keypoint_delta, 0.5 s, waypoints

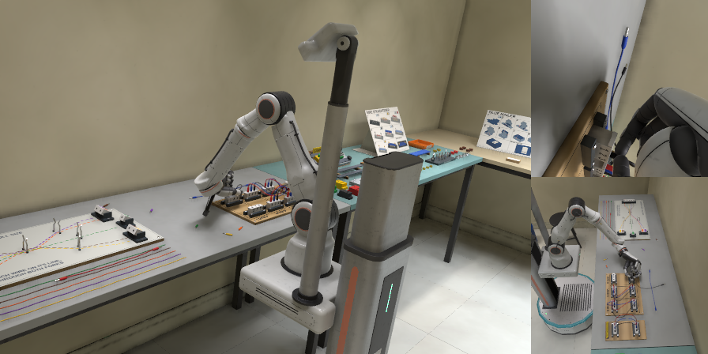R -31 725 2012, 74 36 57, -60 -1 80, 0, tips 22 57 154, 26 78 158, 9 64 89, -14 61 80, -31 60 72. Base. Camera 785, 4 31 95, 99 -12 0

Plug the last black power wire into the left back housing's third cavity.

R500502499501500500501500500t505522486i505477485m500500500r500500500l500500500 B500500500
